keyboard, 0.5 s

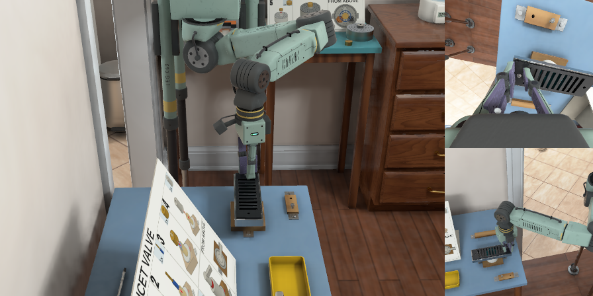R 54 764 1200, 0 100 0, 21 0 -98, 16. Base. Camera 1674, -1 51 86, 100 1 0

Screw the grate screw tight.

> w2 q13
